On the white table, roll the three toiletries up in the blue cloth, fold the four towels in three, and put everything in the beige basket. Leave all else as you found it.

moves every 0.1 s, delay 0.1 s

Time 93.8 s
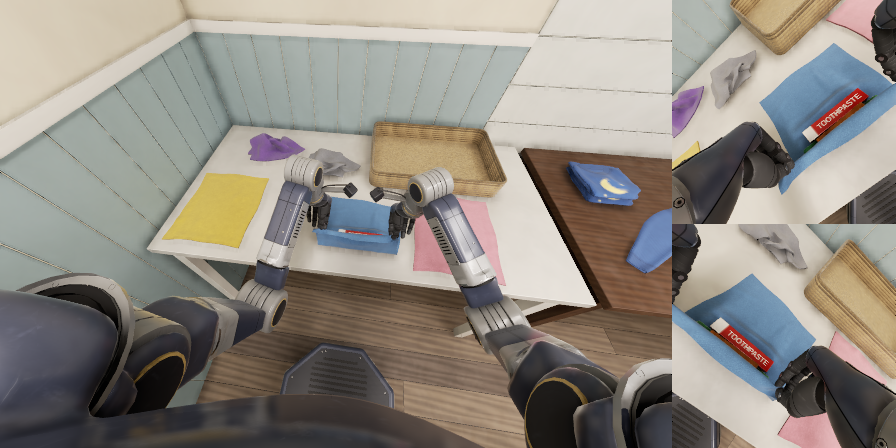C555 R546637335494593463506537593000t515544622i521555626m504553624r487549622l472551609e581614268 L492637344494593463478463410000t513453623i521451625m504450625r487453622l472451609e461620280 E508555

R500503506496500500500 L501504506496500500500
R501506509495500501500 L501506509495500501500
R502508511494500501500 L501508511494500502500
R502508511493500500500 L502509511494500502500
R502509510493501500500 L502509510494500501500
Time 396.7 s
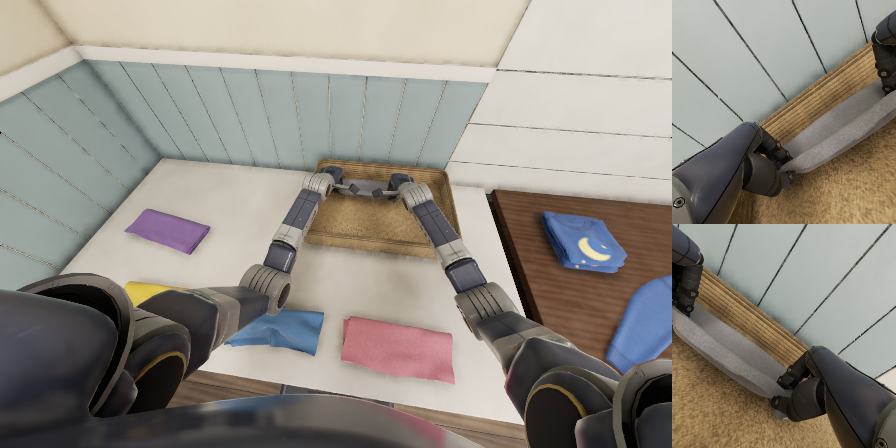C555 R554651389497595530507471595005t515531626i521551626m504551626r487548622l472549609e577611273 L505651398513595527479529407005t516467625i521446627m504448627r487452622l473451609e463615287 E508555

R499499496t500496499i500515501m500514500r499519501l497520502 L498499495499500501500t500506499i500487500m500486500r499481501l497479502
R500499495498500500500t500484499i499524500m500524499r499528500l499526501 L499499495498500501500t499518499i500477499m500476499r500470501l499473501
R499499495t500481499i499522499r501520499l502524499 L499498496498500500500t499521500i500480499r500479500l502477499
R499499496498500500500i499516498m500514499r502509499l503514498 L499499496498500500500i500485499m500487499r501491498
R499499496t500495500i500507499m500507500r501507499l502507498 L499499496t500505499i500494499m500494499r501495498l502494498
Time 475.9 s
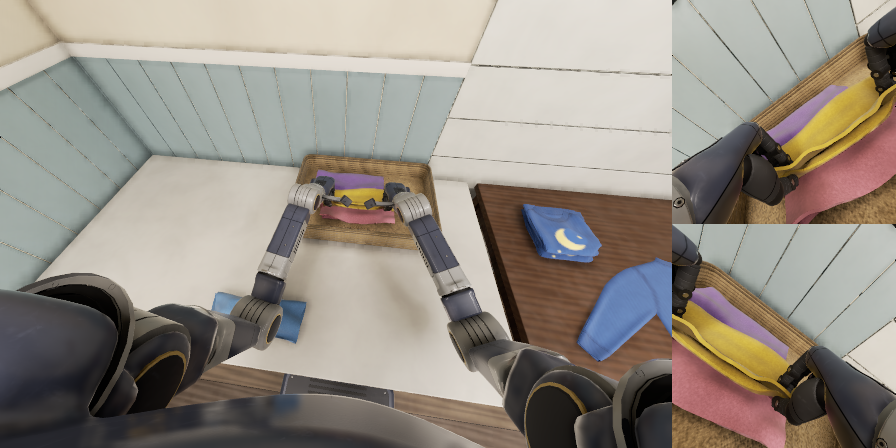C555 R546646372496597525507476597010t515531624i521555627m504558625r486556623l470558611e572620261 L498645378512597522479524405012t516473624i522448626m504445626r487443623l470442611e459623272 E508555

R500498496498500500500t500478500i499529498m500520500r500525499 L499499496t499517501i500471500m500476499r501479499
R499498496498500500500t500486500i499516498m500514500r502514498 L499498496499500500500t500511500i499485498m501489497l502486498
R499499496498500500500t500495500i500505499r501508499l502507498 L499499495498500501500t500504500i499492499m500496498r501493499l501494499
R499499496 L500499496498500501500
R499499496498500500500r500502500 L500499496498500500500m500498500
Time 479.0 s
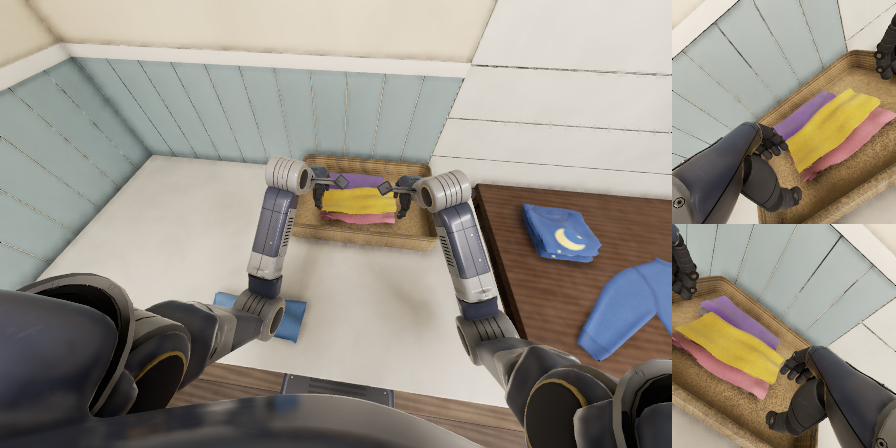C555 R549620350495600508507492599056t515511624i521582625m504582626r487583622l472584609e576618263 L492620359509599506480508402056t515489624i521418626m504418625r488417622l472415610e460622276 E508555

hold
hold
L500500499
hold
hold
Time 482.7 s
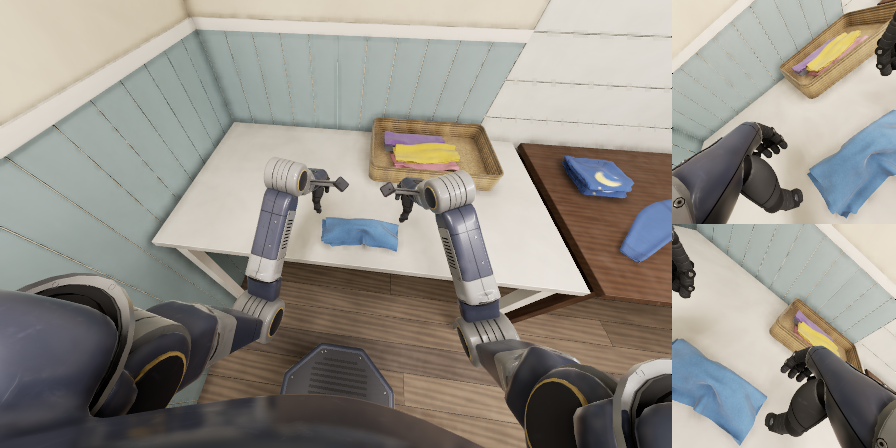C555 R550621348495600506508494600068t515506625i521589626m504588626r487589622l473589609e576618262 L492621357508600504479506402068t515494625i521411626m504412625r488411622l472408608e459622275 E508555

R500514498498501500500t500486498l499512495 L505514497498499500500i500487498m500486500l500491495
R501514499498501500500i500505499r500506499l500506497 L505514498l500495497
R500515499498501500500 L505514498498499501500
R500514499r500501500 L505514497l499496498
R500514499499501500500 L504514497499499500500
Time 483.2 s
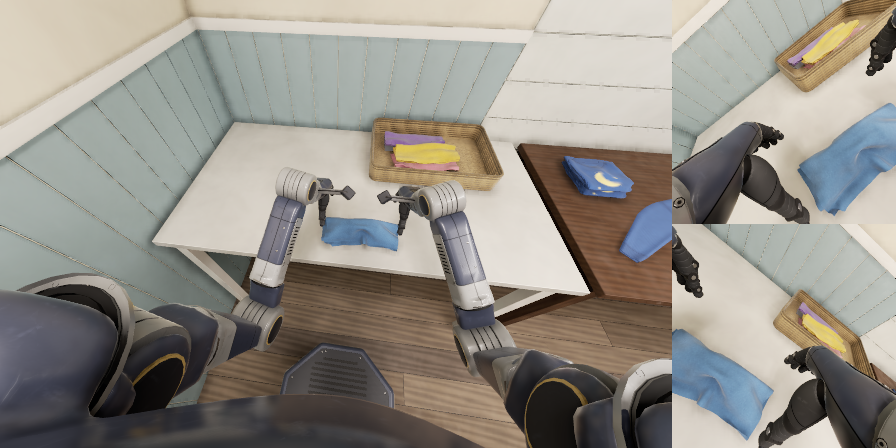C555 R550629348495600503510498599096t515488623i521606624m504606626r487606621l472604602e574620259 L495629356507600501481502402096t515512623i521394624m504394625r488393622l473399604e459623272 E508555

R500514499498501500500 L503514498498499500500
R500514499 L503514498
R500515499 L502514498
R500515499 L502515498
R500515499 L502515498
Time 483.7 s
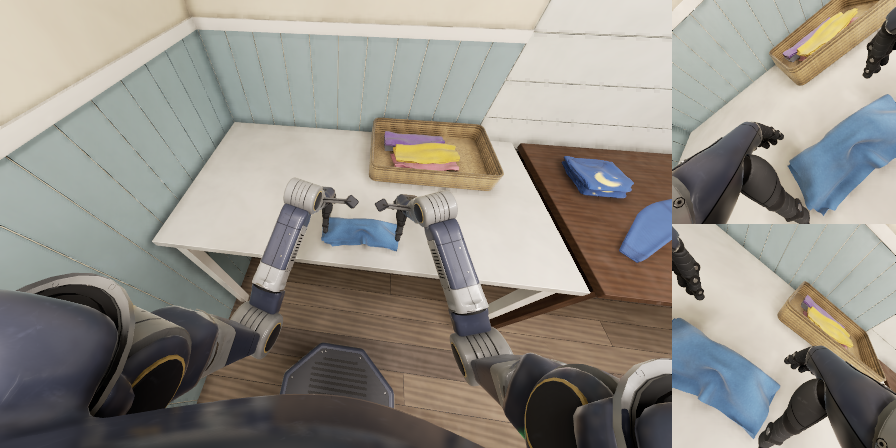C555 R550639348495600501511500599096t515488623i521606624m504606626r487607622l472604602e572622254 L497639355506600499482500402096t515512623i521394624m504394625r488393622l472396602e458625268 E508555

R500515499 L502515498
R500514499 L501515498
R500515499 L501515499
R500515499 L500515499
R500514499 L500515498
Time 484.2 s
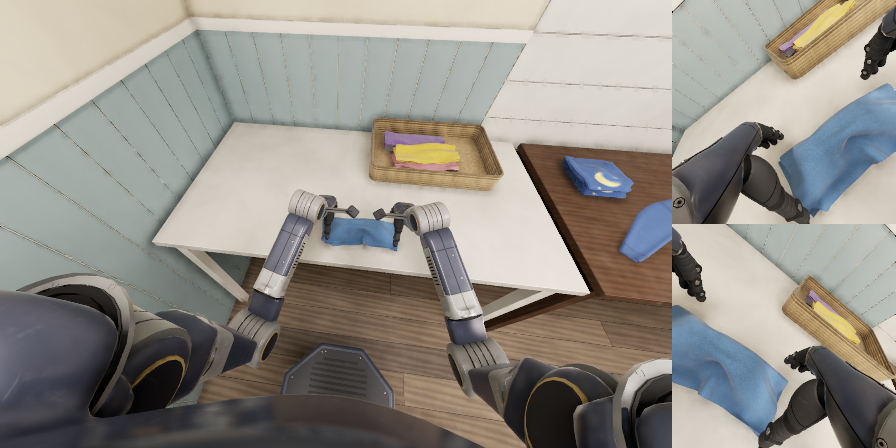C555 R550647348495600501511500599096t515488623i521606624m504606626r487607622l472604602e571624251 L498647355507600499482500402096t515512623i521394624m504394625r488393622l472396602e458626265 E508555

R500515499 L499514499
R500513499 L500513499
R500512499 L500512499
R500509499 L500509499
R500506499 L499506499
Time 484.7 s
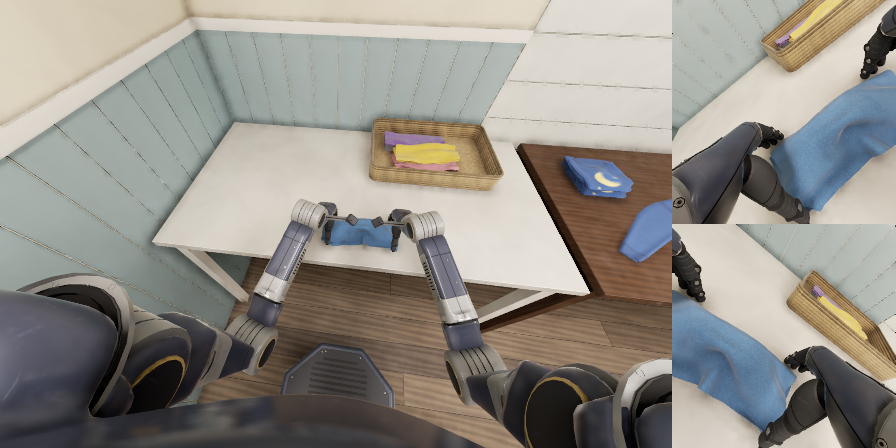C555 R550654348495600501511500599096t515488623i521606624m504606626r487607622l472604602e569625248 L498654355506600499482500402096t515512623i521394624m504394625r488393622l472396602e456626262 E508555

R499503499 L499503499
hold
hold
R500499499
hold
hold
hold
R499499499
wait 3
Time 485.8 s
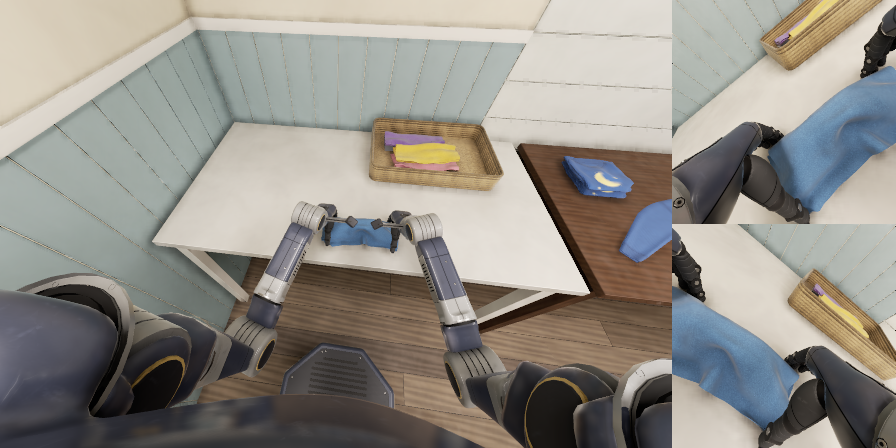C555 R550656348495600501511500599096t515488623i521606624m504606626r487607622l472604602e568625248 L498656355507600499482500402096t515512623i521394624m504394625r488393622l472396602e456626262 E508555

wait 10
R500500499 L500500499
R499502498 L501502499
R498503498 L502503498499499500500
R498503499 L503504498
R499503499 L502504499
R499503499 L501504498
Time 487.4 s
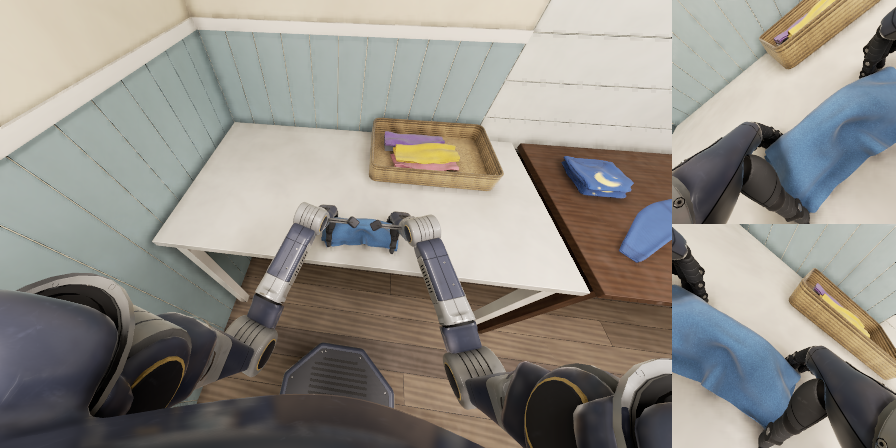C555 R550657348495600501511500599096t515488623i521606624m503606626r487607622l472604602e568625247 L499657355507600499483500401096t515512623i521394624m503394625r488393622l472396602e456626262 E508555

R499502499499500501500 L500503498m501499500
Rm501500500
R500502499499500500500
R500502499
Rm501500500 Lm502500501
Rt500503501i500499500m501499500r500499500l500499501 Lt500498501i500502501m502502501r500501500l500501500
Rt500509501i500495501m501495500r500495500l500496502 Lt500491501i500509501m501506500r500505500l500503502
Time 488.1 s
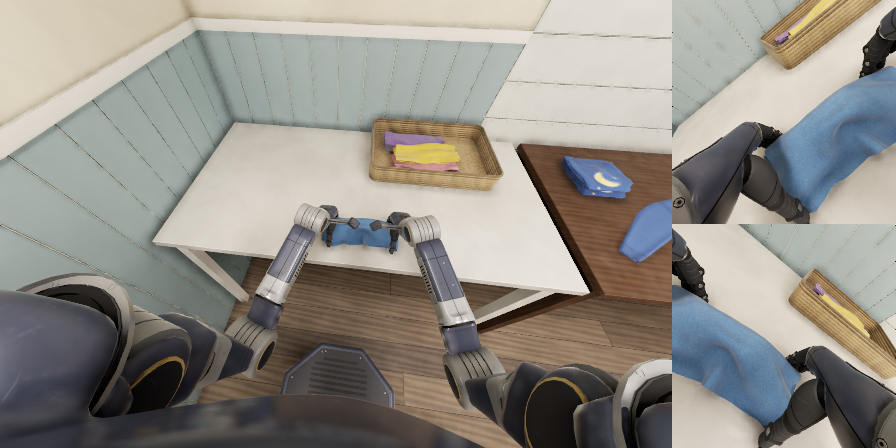C555 R550657348495600501511499599096t515488623i521606624m504607625r487607622l472604602e568625247 L499657355507600500483501401096t515512623i521394624m503394625r488393622l472396602e456626262 E508555

Ri500494501m500494500 Li500507501m500505500
Rt500506501i500493501m500494501r500496500l500499501 L500502499t500494501i500505500m500506500r500504500
Rt500505500i500494500m500493501r500496500 Li500504500m500507501r500504500l500503501
Rt500505500i500495500m500493501r500496500 Li500505500r500504500l500503502
Ri500496500r500496500l500499501 Li500505500m500507501r500504500
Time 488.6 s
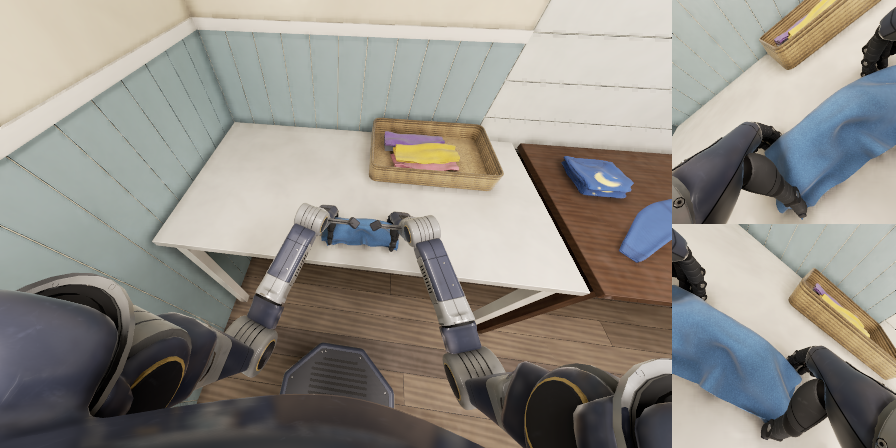C555 R550657348495600501511499599085t515499625i521595626m504603625r487600622l472601604e568625247 L499657355507600499483501401089t515504625i521405625m504397625r488401622l472400605e456626262 E508555

Rt500505500i500495500m500494501r500496500 Li500505500r500504500l500499500
R500502499t500505500m500494501r500496500l500497502 Lt500498499i500505500m500506500r500504500l500501501
Rt500505500i500496500r500496500l500496502 Lt500497500i500505500r500504500l500502501
Rt500505500i500495500r500496500l500496502 Lt500496500i500505500m500506501r500504500l500503501
Rt500504500i500495500m500495500r500495500 Lt500496500i500505500m500506501r500504500l500503501
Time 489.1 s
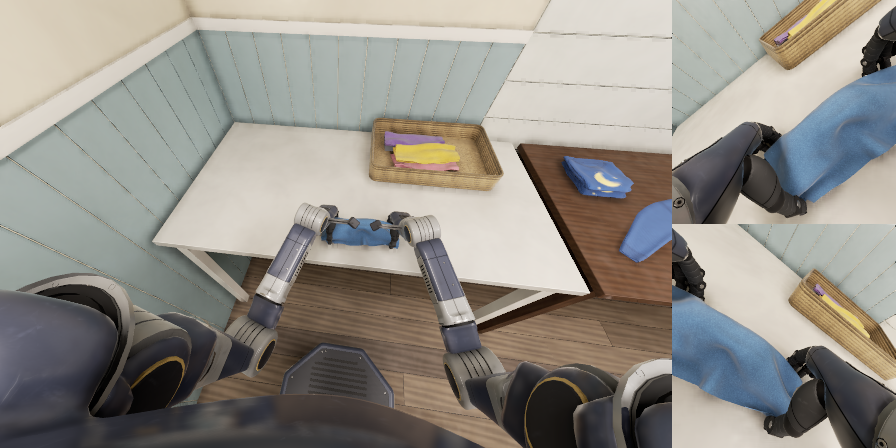C555 R550657348495600502511499599074t515506624i521590625m504600625r487594622l472597606e568625247 L499657355507600499483500402081t515502624i521412625m504401624r488406622l472402606e456626262 E508555

Rt500504500i500495500r500495500l500496502 L499503498t500496500i500505500m500506501r500504500
Rt500504500i500495500m500495500r500495500l500496502 Lt500496500i500505500r500504500l500506503
Ri500495500m500494501r500495500l500496501 Lt500496500i500505500m500506500r500504500l500513503
Rt500504500i500495500r500495500l500496501 Lt500496500i500505500r500504500l501511502
Rt500504500i500495500m500494501r500495500l500496500 Lt500496500i500505500r500505500
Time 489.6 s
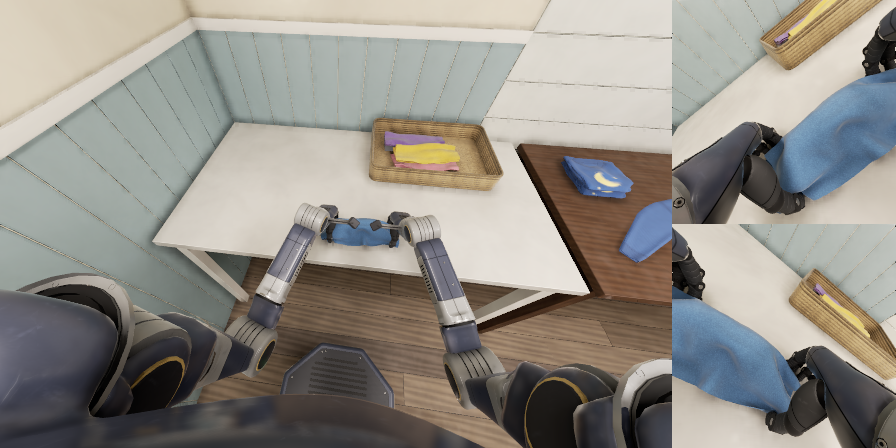C555 R550657348495600501511499599064t515510624i521582625m504597625r487586622l473590609e568625247 L499657355507600500483501402071t515497625i521419625m504403625r488413622l472411609e456626262 E508555

R499502498t500503500i500495500r500495500 L499502498t500496500i500505500m500506501r500505500l500504500
Rt500503500i500495500m500495500r500495500l499501499 Lt500496500i500505500r500505500l500504500
Rt500503500i500495500m500495500r500495500l499503498 Lt500495500i500505500m500506501r500505500l500504500
R500501498t500503500i500495500m501500500r500495500l499503498 L499503498t500495500i500505500r500505500l500504500
Rt500503500i500495500m500501500r500495500l499503498 Lt500495500i500506500m500505500r500505500l500504500
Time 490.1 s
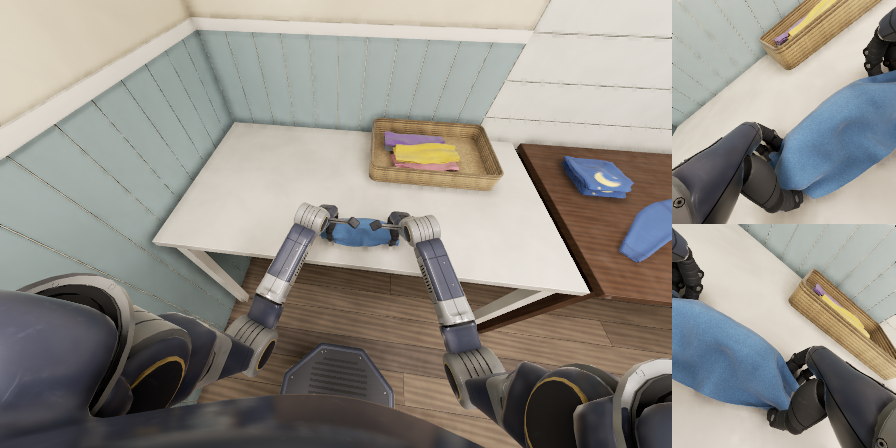C555 R550657348495600501511499599054t515515624i521574625m504594625r488578622l473583611e568625247 L499657355507600499483501402060t515492624i521426626m504407625r488420622l473421609e456626262 E508555

R500502499t500503500i500494500r500495500l499508498 Lt500495500i500506500m500505500r500505500l500504500
Rt500504500i500494500r500495500 Lt500495500i500506500m500505500r500505500l500504500
Ri500494500r500495500 Lt500495500i500506500m500505501r500506500l500504500
R500501499t500504500i500494500r500495500 Lt500495500i500507500m500505501r500506500l500504500
Rt500504500i500494500r500495500 Lt500495500i500507500r500506500l500504500
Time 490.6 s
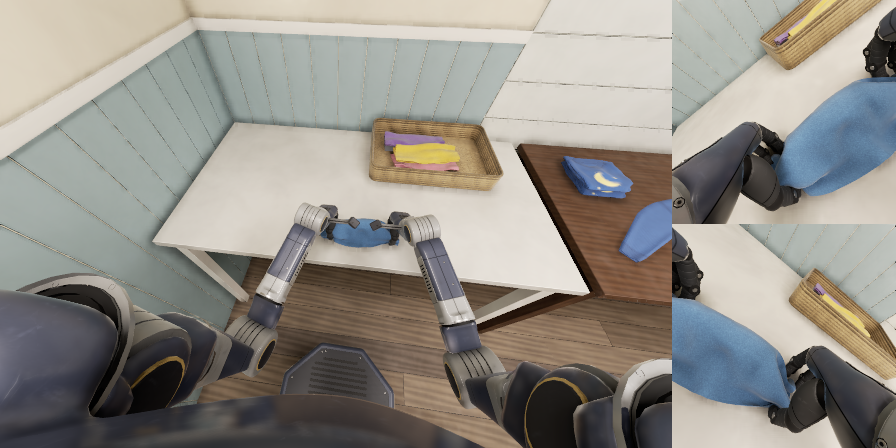C555 R550657348495600501511500599047t515519625i521566626m504595625r488570622l472590609e568625248 L499657355507600499483500402048t515485625i521434626m504410625r488428622l473427609e456626262 E508555

R500502499t500504500i500494500r500495500 L499503498t500495500i500507499m500505500r500506500l500505500
Rt500504500i500493500r500494500 Lt500495500i500508499m500505500r500506500l500505500
Rt500504500i500493500r500494500 L499502497t500494500i500507500r500506500l500505500
Rt500504500i500492499r500494500 Lt500493499i500507499m500505500r500506500l500505500
R500502498t500504500i500491499r500494500 Lt500493500i499503499m500505500r500506500l500505500
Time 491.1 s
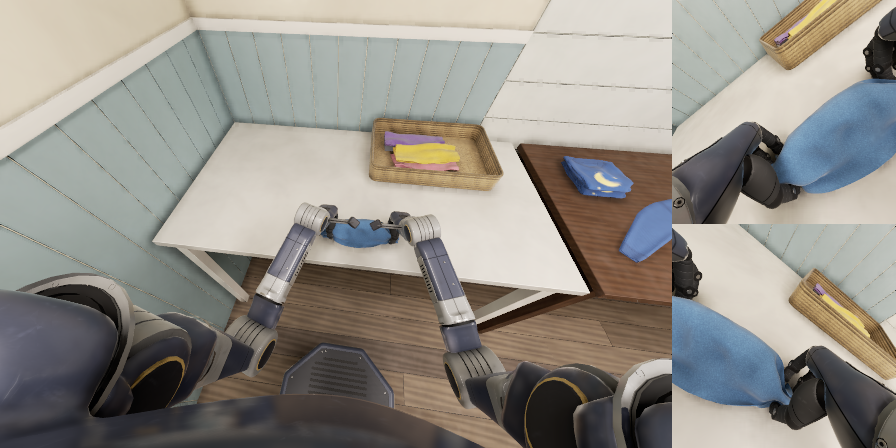C555 R550657348495600501511499599037t515524625i521557627m504595625r488561622l472590609e568625248 L499657355507600499483500401039t515482625i522441627m504415625r488439622l473435609e456626262 E508555

Rt500505499i500491498r500494500 Lt500497499m500505500r500506500l500505500
Rr500494500 Lm500505500r500506500l500505500
Rt500505500i500496499r500494500 Lm500505500r500506499l500505500
Rt500503500r500494500 Lm500505500r500506499l500505500
Rt500503500r500494499 Lm500505500r500505500l500505500
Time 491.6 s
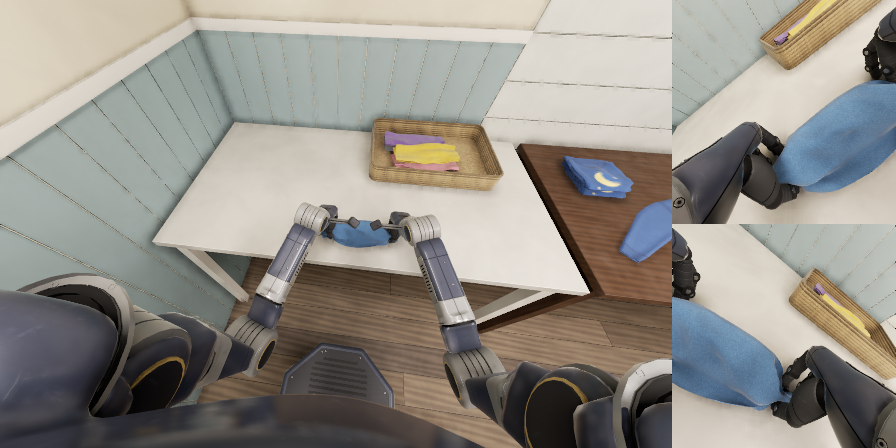C555 R550657348495600501511500599029t515528624i521549625m504596625r488553622l472590609e568625247 L499657355507600499483500401036t514481624i521441627m504421625r488448622l473442609e456626262 E508555

Rt500504500 Lm500505500r500504500l500505500
Lm500505500l500506500
Rt500505500 L499503499m500505500
Rt500506499 Lm500505500
Rt500507499 L499502499m500505500
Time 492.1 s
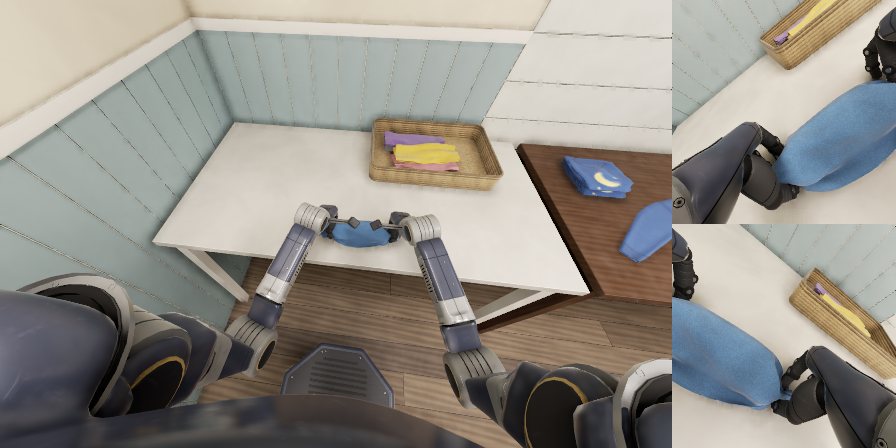C555 R550657348495600501511500599027t515530625i522548625m504596625r488547621l472590609e568625248 L499657355507600499483500401032t514481624i521441627m504428625r488453621l473451610e456626262 E508555

Lm500505500
Lm500505500
Rt500506499 Lm500505500
Rt500507499 L499503498m500505500
Lm500505500
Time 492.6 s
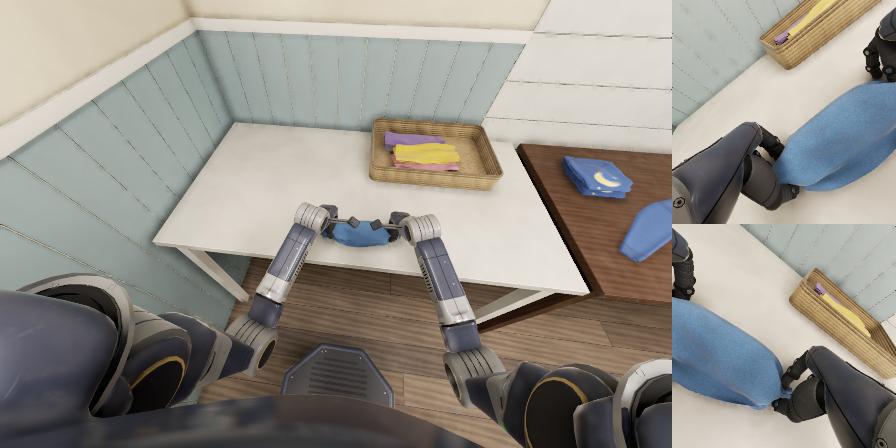C555 R550657348495600500511500599025t515532625i522549625m504595625r488547621l472590609e568625248 L499657355507600499483500401029t514481624i521441626m504435625r488453621l473451609e456626263 E508555

Rt500503499m500499500r499505501 Lm500505500
Rt501511496i499493497m500497500r500518500 L499502499m500505500
Rt502518494i498489496m500494501 Lm500505500
Rt502522492i498487495m500493501l501499500 L499503498m500505500
Rm500494500 Li500502499m500505500
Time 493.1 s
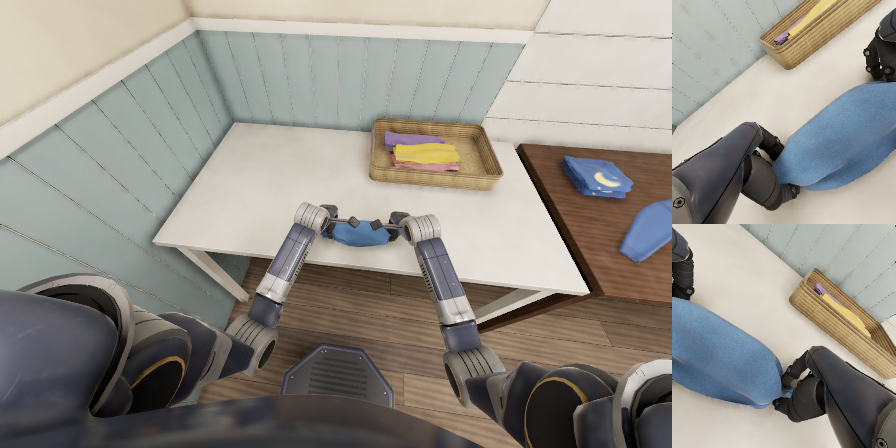C555 R550657348495600501511500599022t514535624i522549625m504594625r487561621l472591609e568625248 L499657355507600499483500401026t515482624i521442626m504441625r488453621l473451609e456626262 E508555

Rl500499500 Lm500506500
Rl500498501 L499503498m500506499
R499502499i495489495 L499503498m500507499
Rr500499500 L499503498m500507499
R500502499l500501500 Lm500507499
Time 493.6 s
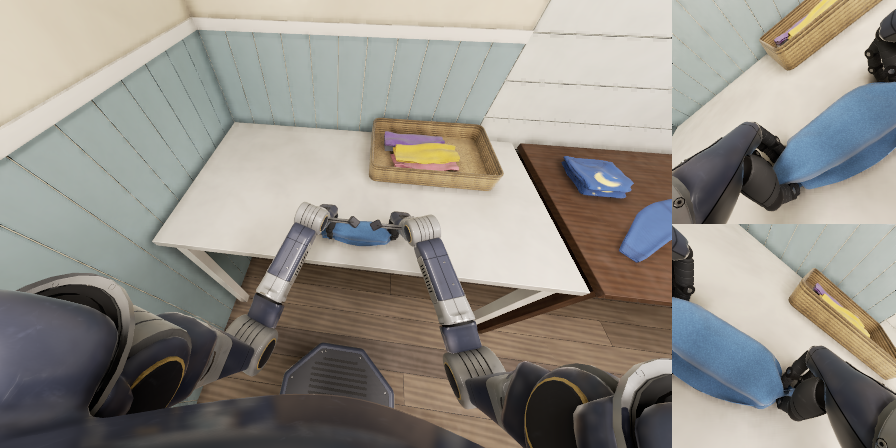C555 R550657348495600501511500599015t511538623i522548625m504589625r488565621l472588610e568625247 L499657355507600499483500402025t514483624i521442626m504444626r488453621l473451609e456626262 E508555

Rt509518494 L499503498t500488499i500504499m501503498r500498500l500498500
R500502499 Lt501480497i500508497m501505497
Lt502472495i499512496m501507496
L499502499t502472493i499513495
R500503500 Lt502472493m501509496
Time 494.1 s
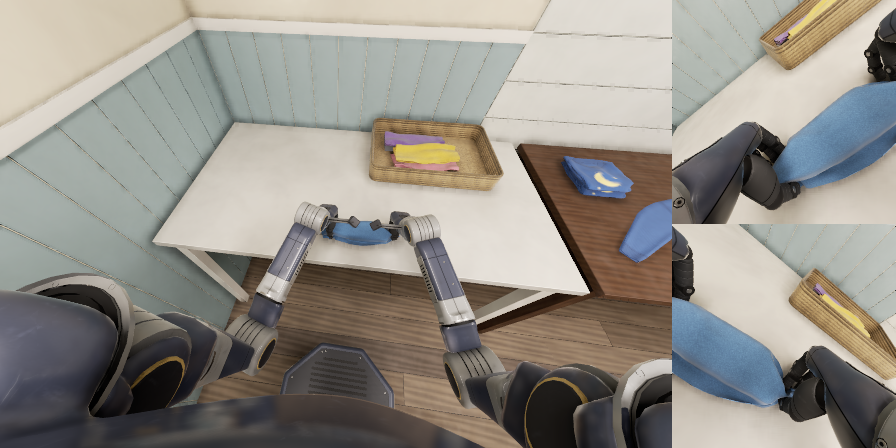C555 R550657348495600501511499599016t507538623i517549625m504589625r488564621l472588610e568625248 L499657355507600499483500401021t515479625i521441626m504446626r488451621l473450609e457626263 E508555

Lt501479494i499515495m501506498r500502500l500502500
R500502499 L500501500500501499500
Li499516495
Lt502479494m500503499
L500502499
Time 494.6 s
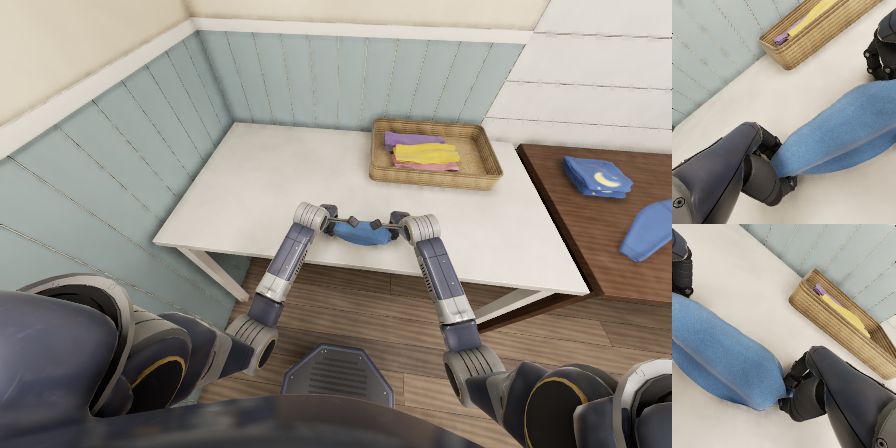C555 R550657348495600501511500599015t507538623i517549625m504588625r488564621l472588610e568625248 L499657355508600499482500402011t515473624i521442626m505453623r488453621l473451610e457626263 E508555

R500503500 L500502500t502478494i499517494m500503499
hold
hold
R500502500 Lt501477493i497518494m500503499
hold
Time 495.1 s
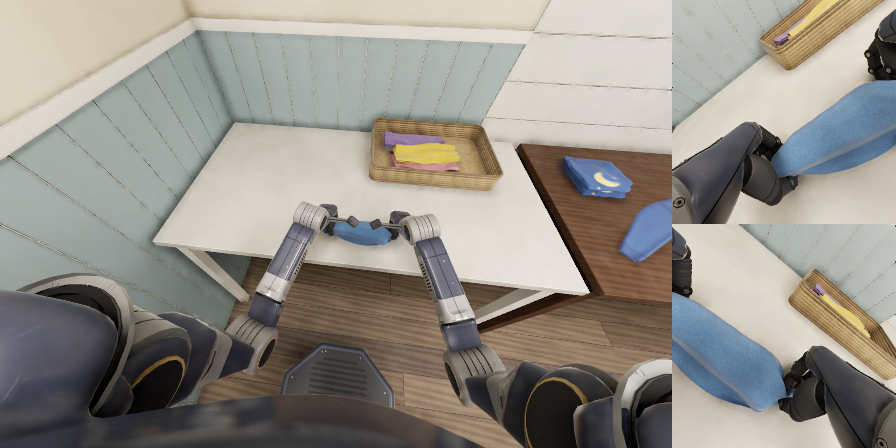C555 R550657349495600501511499599015t507538623i517549625m504588624r488564621l472588610e569625248 L499657356508600499482500402010t516473624i523443627m505455623r488453621l473451609e457626263 E508555

L500501500
hold
hold
R500502500 L499502500
hold
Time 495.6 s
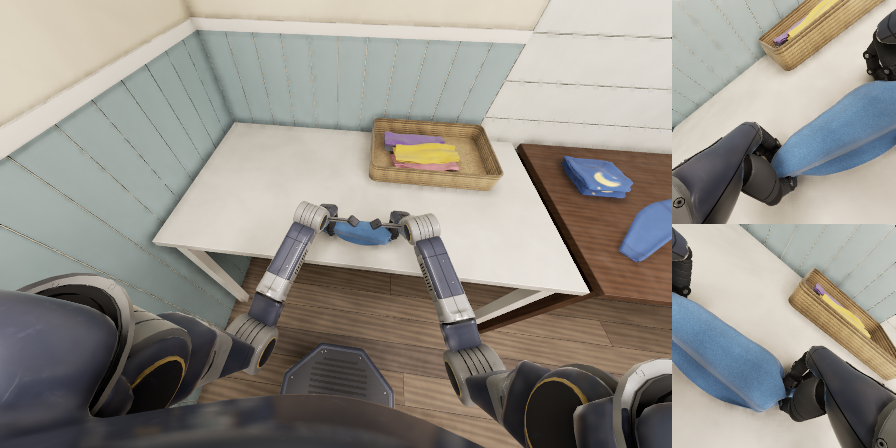C555 R550657349495600501511500599015t507538623i517549625m504587624r488564621l472588610e568625248 L500657356508600499482500402010t515473624i520443627m504456623r488453621l473451609e457626263 E508555

hold
hold
R500501500
Rm500501501 L499502500
R500502500
R500502500 Lt503475493m500503499
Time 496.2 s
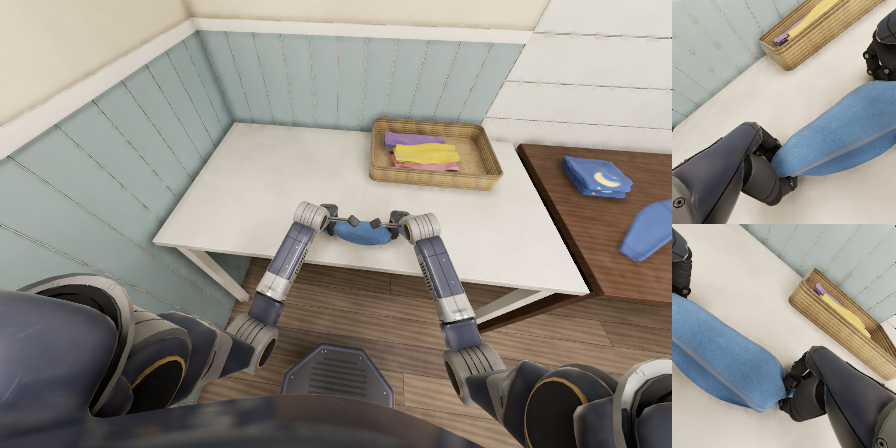C555 R550657349495600501511500599014t507538623i517549625m504586625r488564621l472588610e569625249 L500657356508600499482500402010t514474624i520443627m504456623r488453621l473451609e457626263 E508555

R500502500 L499502500
L499502501
Li500519494
hold
R500501500
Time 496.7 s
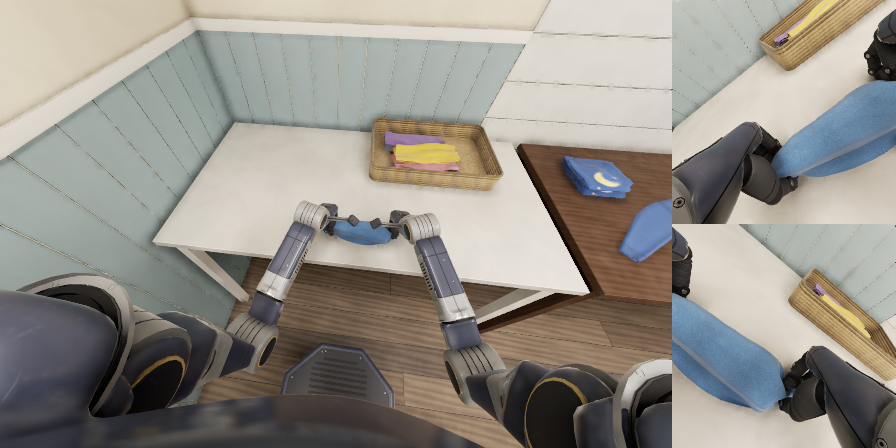C555 R550657349495600501511500599014t507538623i517549625m504586625r488564621l472588610e569625249 L500657356508600499482500402010t515475625i521443627m504457623r488453621l473451609e457626264 E508555

Lt502472492i498520493m500501500
hold
hold
R500502499
hold
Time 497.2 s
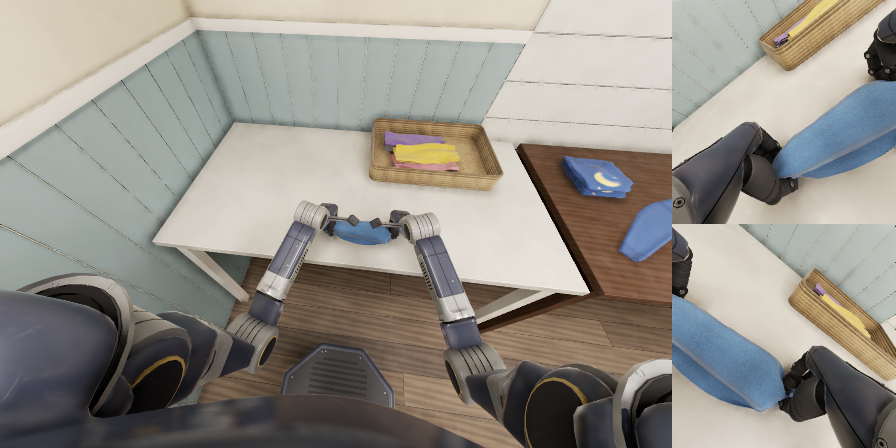C555 R550657349495600501511500599014t507538623i517549625m504585625r488564621l472588610e569625249 L500657356508600499482500402011t514476625i519443627m504458623r488453621l473451609e457626264 E508555

hold
L499502499
hold
hold
hold
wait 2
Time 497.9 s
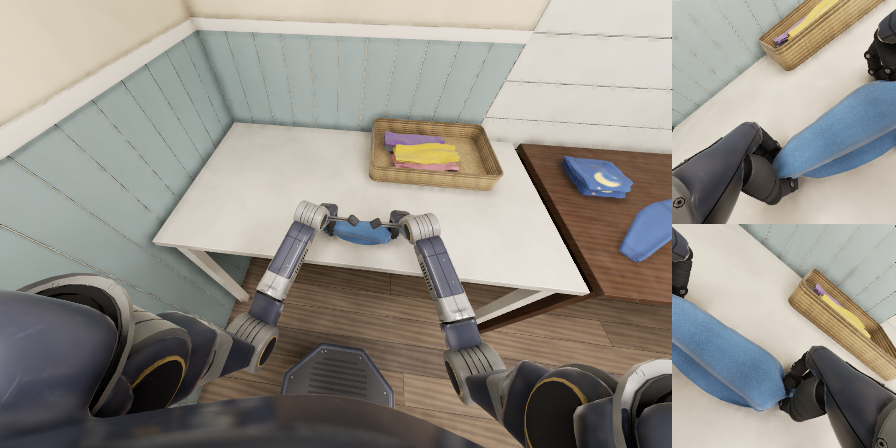C555 R550657349495600501511499599014t507538623i517549625m504585625r488564621l472588610e569625249 L500657356508600499482500402011t514476625i519443627m504458623r488453621l473451609e457626264 E508555

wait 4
R500500500498500500500 L499501499499500501500
Rt510522491i502485493m500501500 Lt503467490i501522492m501502499
R499499500t510523491m500499500 L499500499t504466489
R499498499t510523491i501484493 L499499498500500501500t504465489
Lt503468490i502520492m500501499
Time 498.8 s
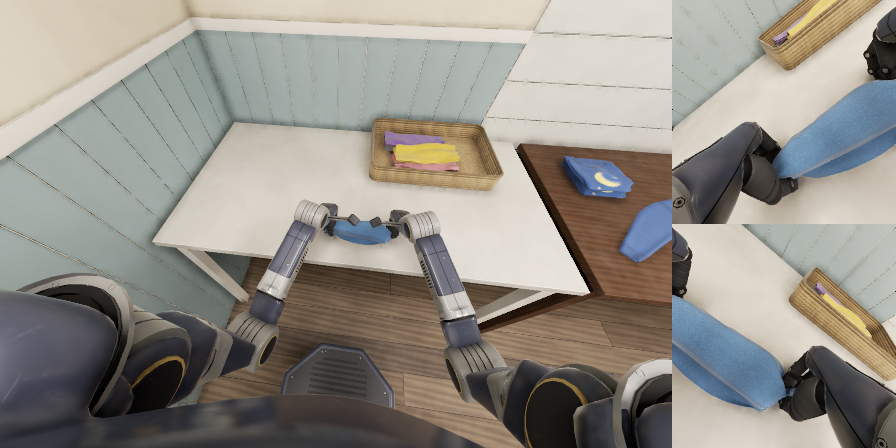C555 R550657349495600499511501599012t508540622i520549625m504586625r488564621l472588610e569624250 L500657356507600498482499402011t514476625i517444627m505458623r488453621l473451609e457626264 E508555

Lt502472493i503518494
Rr500499500 Lt501471492i498519493
Lt500468490
Lt502466489i495521491m500502499
Lt503466489i498523491
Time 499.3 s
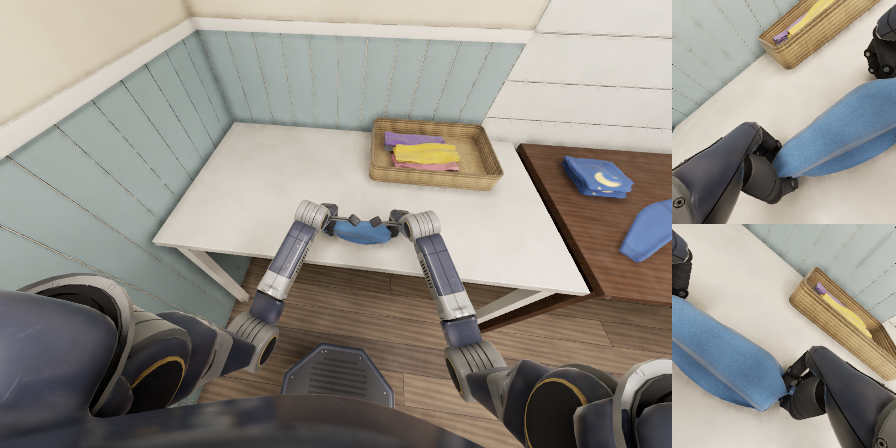C555 R550656349495600499511501599010t509542622i521550625m504585625r488563621l472588610e569624250 L499657356506600498483499402010t514475625i522443627m505458623r488453621l473451609e457626264 E508555

Li497523491
hold
hold
hold
L500500499
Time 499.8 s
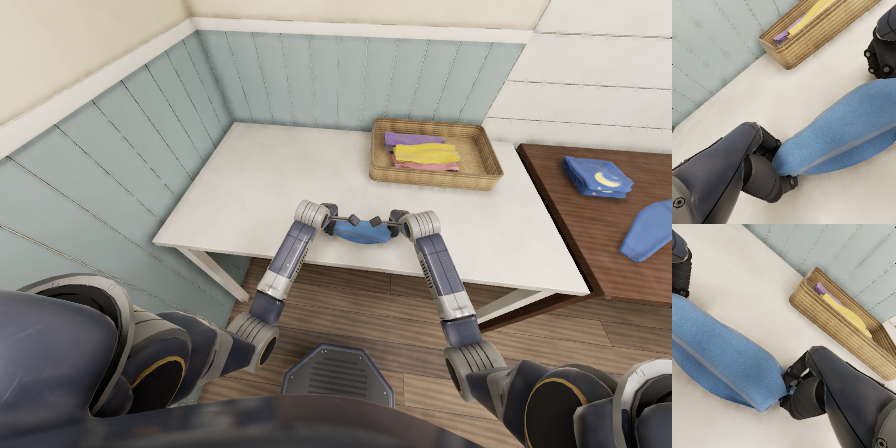C555 R550656349495600499511501599010t509542622i521550625m504585625r488563621l472588610e569624250 L499657356506600498483499402008t515473625i524442628m505458623r488453621l473451609e457626264 E508555

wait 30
R500497499 L500498499
R499495499 L500496499
R499493499 L500493499501501500500
R499491498 L500491499
R499490498501499500500 L500491499
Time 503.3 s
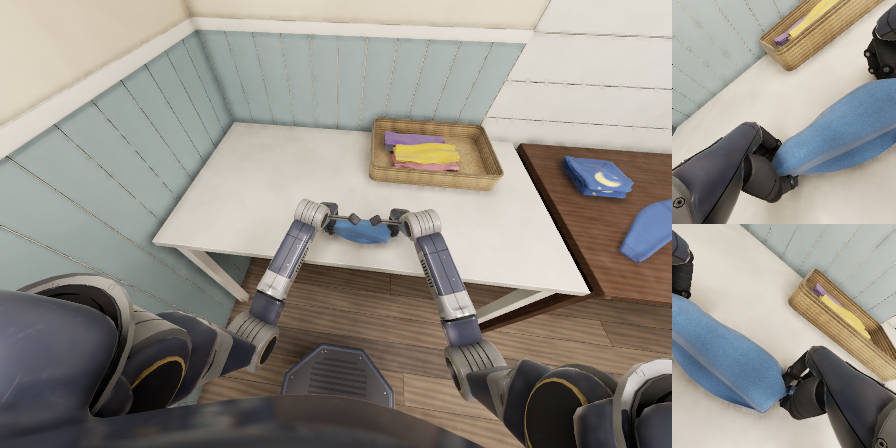C555 R549654349495600499511501599010t509542622i521549625m504585625r488563621l472588610e569624250 L499655356506600498483499402008t515473625i524442628m505458623r488453621l473451609e457626264 E508555

R499491499 L500491499
R500491499 L500492499
R500491499 L499492499
R499492499 L499493499
R499492499 L500493499501501499500
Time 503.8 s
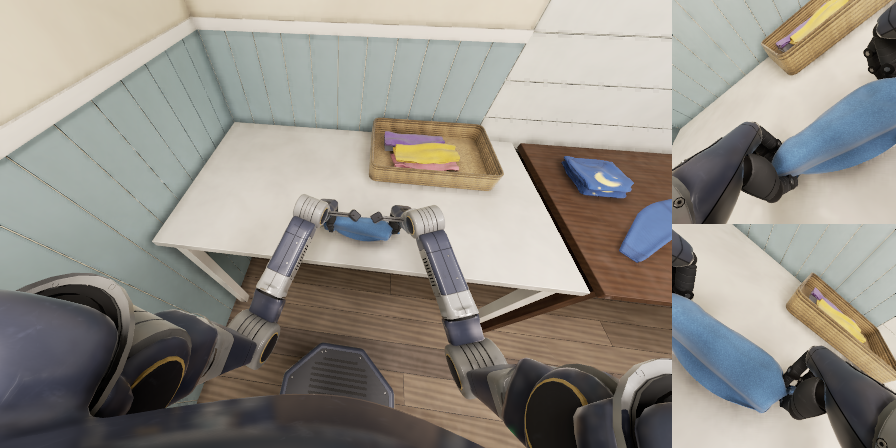C555 R549650348495600500510500599010t509542622i521550625m504585625r488563621l472588610e570624251 L499651356506600498482500402008t515473625i524442628m505458623r488453621l473451609e457626265 E508555

R499494498 L500494499
R499496498 L499496499
hold
R500498500501500501500 L500499499
hold
